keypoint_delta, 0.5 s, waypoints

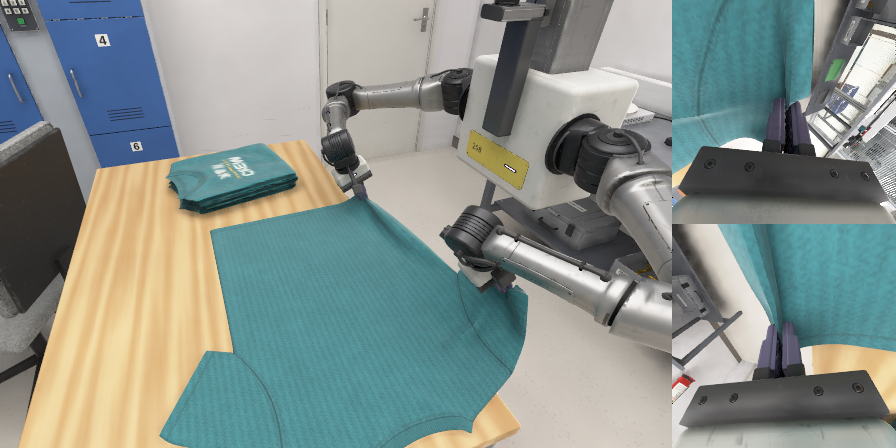R 75 576 962, 38 91 15, -85 41 -32, 3. L 324 528 547, 53 82 20, 77 -57 29, 4. Base. Camera 622, 0 58 81, 100 0 0

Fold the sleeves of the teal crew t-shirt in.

R484491494508495502516493506 L472469491500500499492504497 B500501500
